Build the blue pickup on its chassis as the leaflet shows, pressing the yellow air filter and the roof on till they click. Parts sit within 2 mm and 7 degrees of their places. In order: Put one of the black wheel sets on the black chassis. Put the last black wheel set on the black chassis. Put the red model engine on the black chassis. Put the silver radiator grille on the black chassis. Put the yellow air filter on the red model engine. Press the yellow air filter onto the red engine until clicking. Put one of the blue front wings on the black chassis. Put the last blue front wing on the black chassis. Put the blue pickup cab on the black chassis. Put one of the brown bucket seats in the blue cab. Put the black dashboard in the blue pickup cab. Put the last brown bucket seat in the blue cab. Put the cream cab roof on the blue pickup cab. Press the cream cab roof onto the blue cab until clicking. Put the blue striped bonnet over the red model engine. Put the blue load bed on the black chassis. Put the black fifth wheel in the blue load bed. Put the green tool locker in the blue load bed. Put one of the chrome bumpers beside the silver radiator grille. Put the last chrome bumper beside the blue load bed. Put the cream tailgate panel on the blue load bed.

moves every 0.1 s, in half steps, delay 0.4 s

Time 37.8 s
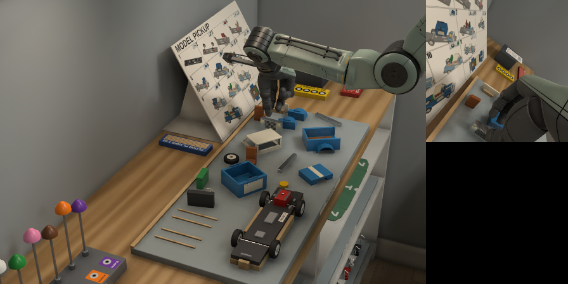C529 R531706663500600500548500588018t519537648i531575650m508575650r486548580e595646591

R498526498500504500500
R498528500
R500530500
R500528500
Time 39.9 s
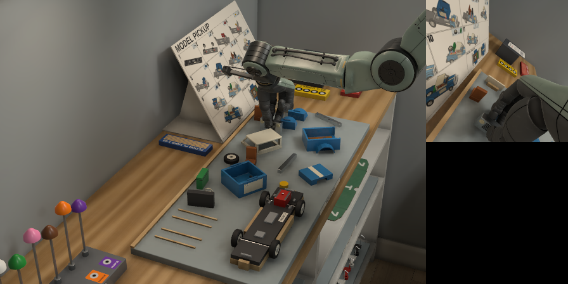C529 R531715662500600500550500586008t520542648i530569650m508569650r486548577e594645592

R500482500
R500462500r500501497
R500434500
R500414494500494500500r500501497
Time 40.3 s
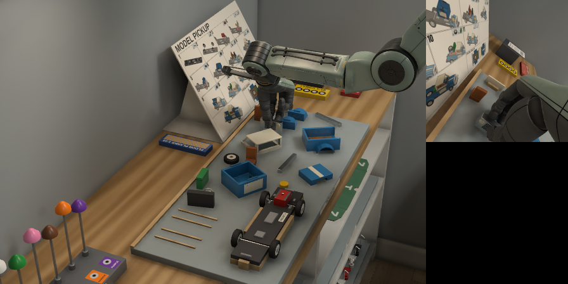C529 R531715662500600500550500586007t519542648i530568650m508568649r487548573e594645592

R501418478500478500500
R504436462500460498500
R504458446500444498500r500502499
R503476438500436500500
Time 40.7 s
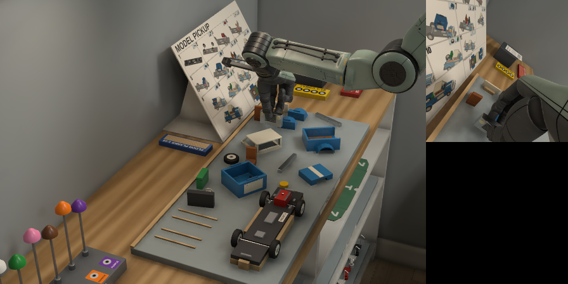C529 R531704662500600500550500587007t519542648i530569650m508569650r486550570e595646591

R503492436500432500500
R503500436500430500500
R503506436500432500500
R503508436500432500500
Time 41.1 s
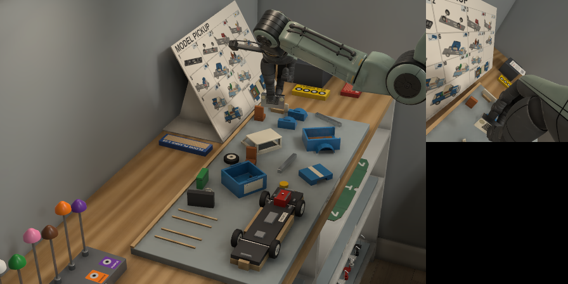C529 R532692655500600500525500597007t519542648i530569650m508569650r486551568e603651585

R503510436500432500500
R503510436498432502500
R503510436498432502500
R503510436498432502500
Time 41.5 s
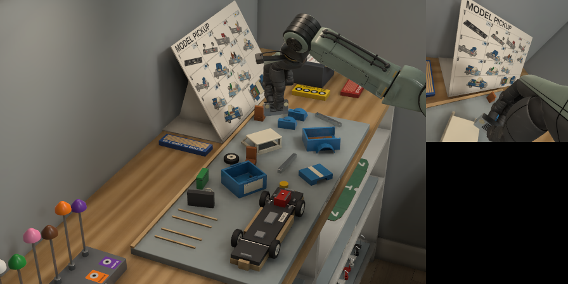C529 R532691641500600501473499596007t519542648i530569650m508569650r486552567e619657576

R501510436498432502500
R503512436498432500500
R503512436498430500500
R501510436498432502500
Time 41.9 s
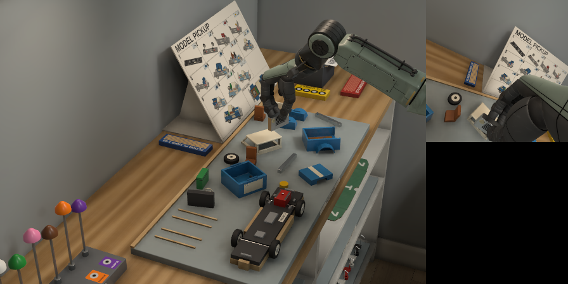C529 R533693627500600501429499570007t519542648i530569650m508569650r486552567e631659570

R501510438498432502500
R503510436498432500500
R503510436498432500500
R501510436498430500500
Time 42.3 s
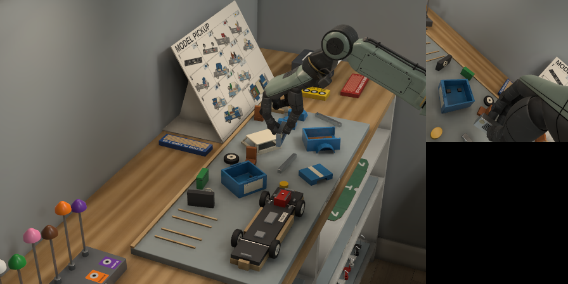C529 R533695613499600501403499525007t519542648i530569650m508569650r486552567e636659568

R501510436496430500500
R503510436496432498500
R503510438498432498500
R501510438498432500500
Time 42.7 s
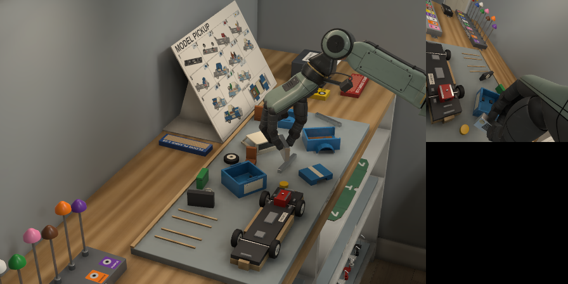C529 R534697599498600501403499475007t519542648i530569650m508569650r486552567e635659569

R500512444498442500500
R502516456498454498500
R501526474498472498500
R500534490
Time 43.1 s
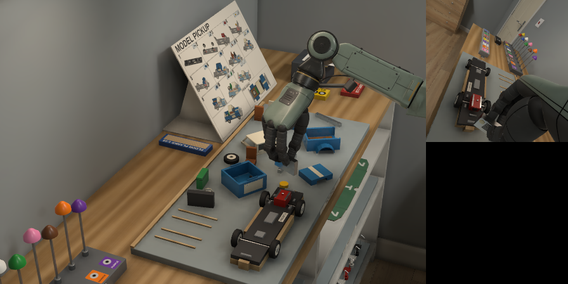C529 R534699585498600500429499430007t519542648i530569650m508569650r486552567e628659572

R500526498498498500500
R502510500
hold
R500500500
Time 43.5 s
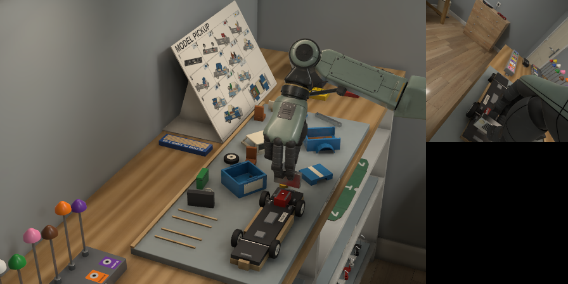C529 R534703576499600499457499410007t519542648i530569650m508569650r486552567e622658573

hold
R500502500498502500500
R502504500496504502500
R502504500
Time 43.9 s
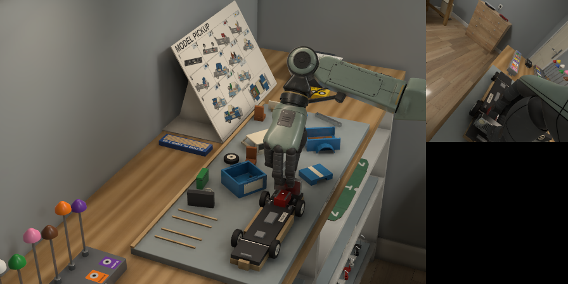C529 R535707575499600498458498409007t519542648i530569650m508569650r486552567e622658573

R500504500
R500506500
R500508500
R500508500
hold
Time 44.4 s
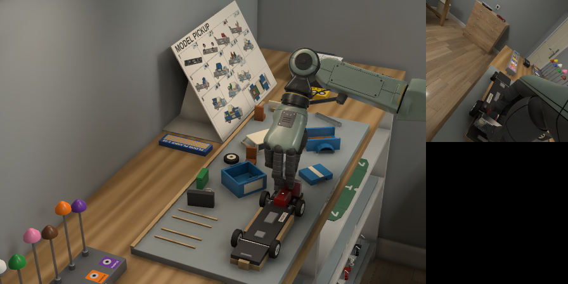C529 R535707575498600497456496410007t519542648i530569650m508569650r486552567e623658573

hold
R500502500t501509498i499495499m500495498
Rt500503499i500498499m500498499
Rt500499500i500501500m500501500
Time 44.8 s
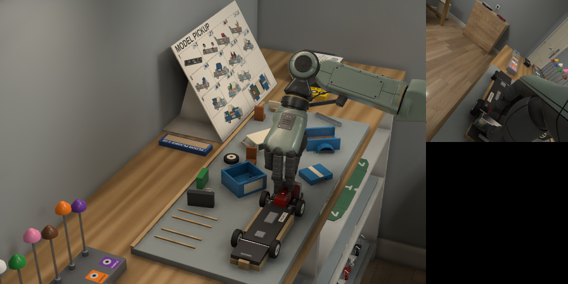C529 R535709575498600497456496410007t519542648i530568650m508569650r486552567e623658573

hold
Rt500499500i500501500m500501500
Ri500501500m500501500
Rt500497500i500503500m500503500
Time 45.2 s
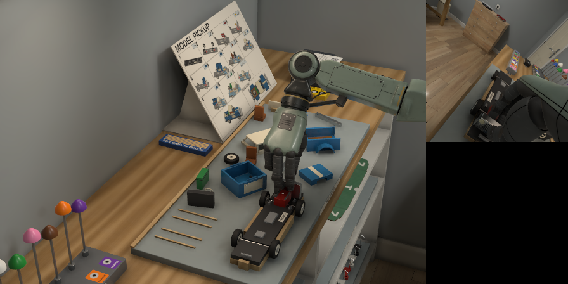C529 R535709575498600497456496410008t519542648i530569650m508569650r486552567e623658573

Rt500497500i500503500m500503500
Ri500503500m500503500r500499501
Rt500499500i500502500m500503500r500498506
R500498500i500502500m500502500r500497508
R500488500r500497508
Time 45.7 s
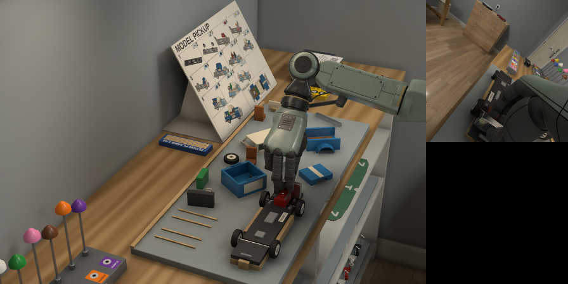C529 R535709575498600497456496410012t519540648i531571650m508571650r486552567e623658573

R500476500r500499506
R500464500r500500504
R500460500r500500503
R500474500
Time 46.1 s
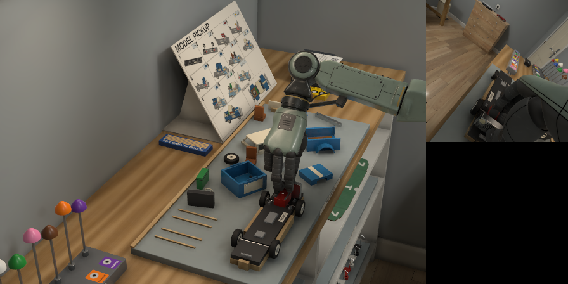C529 R535709575498600497456496410018t519537648i531574650m508575650r487550572e623658573

hold
hold
hold
Rt500496501i500506502m500497498
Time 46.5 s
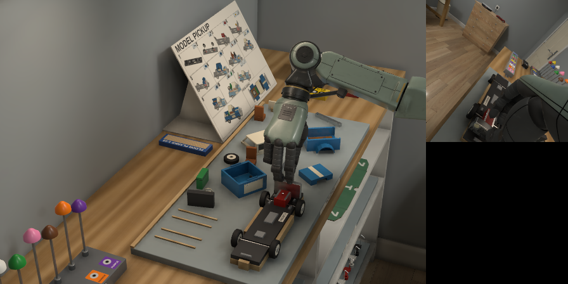C529 R535702575498600497456496410019t519537648i531575650m508575650r487549579e623658573

Rt500482503i498522504m498485485
Rt500464502i495538502m498478464
Rt501457498i492541497m500482450
Rt500466496i493529495m501493462
Ri493514496m501499480
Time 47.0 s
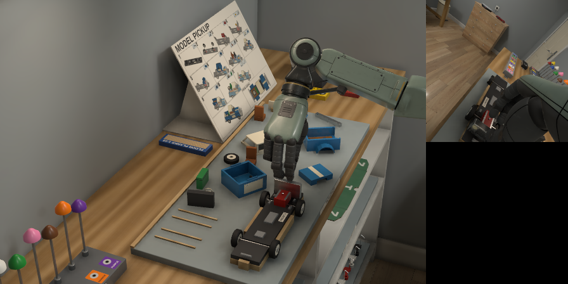C529 R535701575498600497456496410019t519537649i531576650m508575650r487548580e622658573

Rt500493498i496505498m501499493
Rm500500494
hold
Rt500502501i500499501m500501497
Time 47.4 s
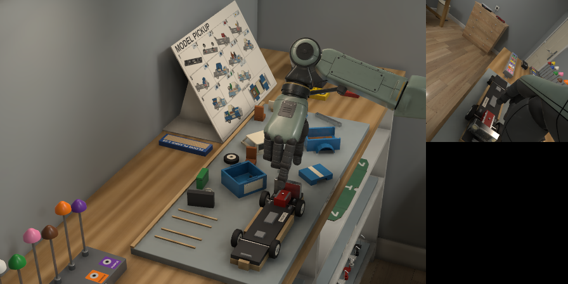C529 R535701575498600497456496410073t519494649i523620650m507552600r487548579e622658573

R500500504500508500500t500509501i500496501
R502500508500522500500t500512501i500492501
R501500512500536500500t500514501i500491501
R501502516502544500500t500511500i500490500
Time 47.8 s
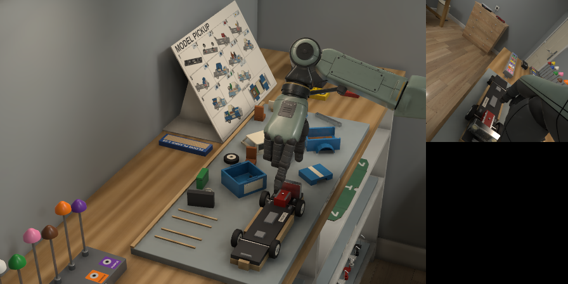C529 R535701575498600497456496410082t519487647i520624649m507552590r487548579e622658573

R501502516502544498500t500511500i500490500
R499502514500538500500t501510498i500489500
R499502514500534500500t501510491i500489495
R499502514502534500500t501511484i500489490
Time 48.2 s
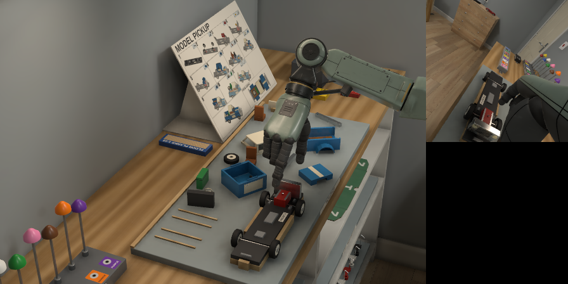C529 R535701577498600497443496418066t519499649i520616650m508553590r487548580e626658572

R499502512502534500500t501510482i501490484
R502502510502532500500i502491485
R499502512500532500500t501506494i502491490
R499502512500534500500t501506498i502491496
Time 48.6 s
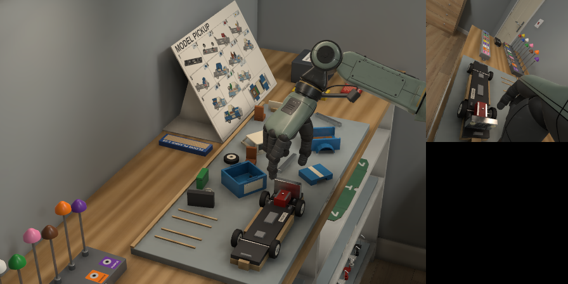C529 R535702580498600498421497439045t520513647i520602649m508553590r487548580e634659569

R499502512502534500500t501504500i501497499
R501502512502532500500t500501500i500496500
R499500512500532500500i500498500
R499502512500532500500t500503500
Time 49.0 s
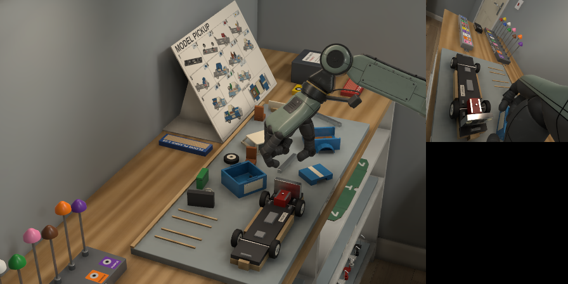C529 R535702583498600499408498461028t521523629i522588631m508553590r487548580e639660566

R499502512502534500500t500501500m500500499
R499500512502534500500t501504499i501497499m500500497r500500498
R499500512500532500500t500502500i500500501m500500499r500500501
R501504512500532498500t500501500i500498500r500501500
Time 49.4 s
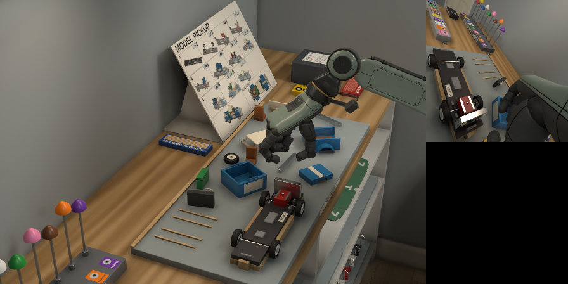C529 R535702586498600499401498486022t522527629i523583630m508553590r487548580e644660564

R501504514500534498500t500500501i500501501m500500502r500500501
R499502512500534500500i500501500
R499504512500532500500
R499508512502530500500
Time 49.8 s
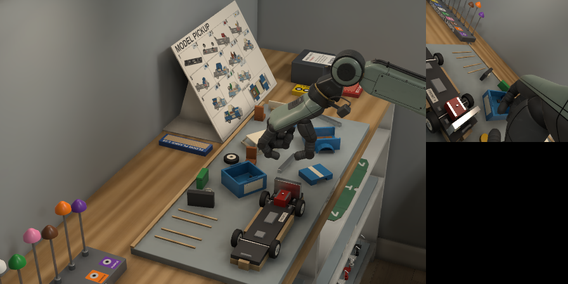C529 R535703589499600500401499511017t522530628i523581630m508553588r487548579e646659564

R499512512502528498500
R500516508500526498500
R500522506500518500500
R500528502500508500500
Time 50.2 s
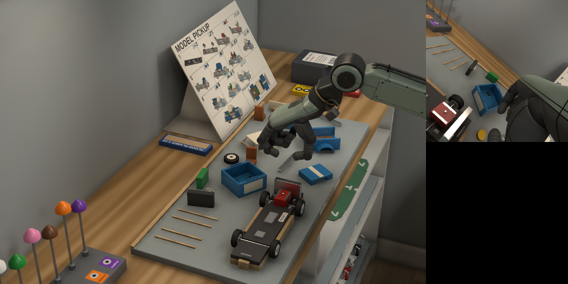C529 R535704592499600500407500536018t522530629i523582631m508553590r487548580e647659564

R502528500
R502522500
R500514502
hold
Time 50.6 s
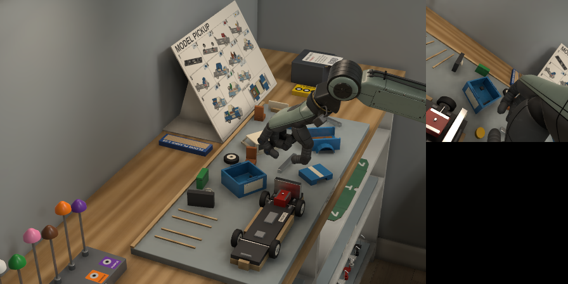C529 R535707594500600500415500553018t522530629i523582631m508553590r487548580e647659564

R500500500
hold
hold
R500510500
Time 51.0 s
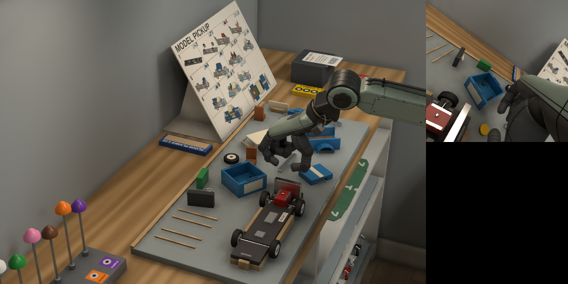C529 R535712594500600500416500554018t522530629i523582631m508553590r487548580e647659564

R500526500500498500500
R500540500
R500546500
R500544500
R500536500
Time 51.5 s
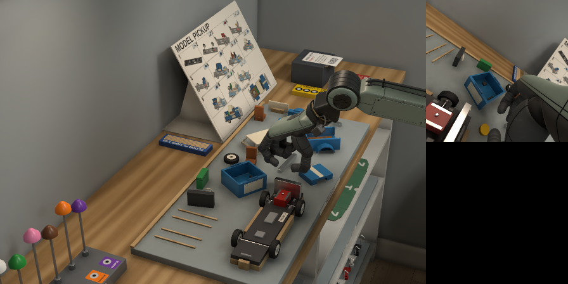C529 R535714594500600500415500553018t522530629i523582631m508553590r487548580e647659564

R500522500
hold
hold
Rt500501500i500499500
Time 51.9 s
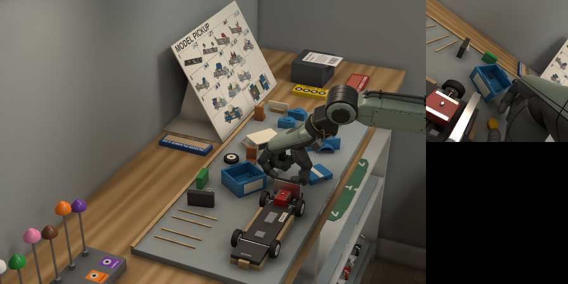C529 R535722594500600500415500553018t522530629i523582631m508553590r487548580e647659564

Rt500504500i500496500
Rt500505500i500495500
Ri501495500
Ri501495500
Rt500502500i501495500
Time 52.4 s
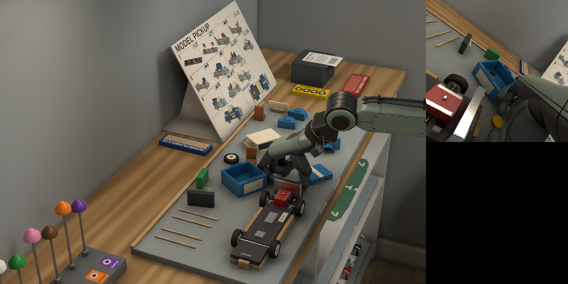C529 R535725594500600500415500553018t522530629i523582631m508553590r487548580e647659564

Ri500495500
Ri500498500
Rt500501498i500497498m500500499r500500499
Rt501505497i501495497m500499496r500500496
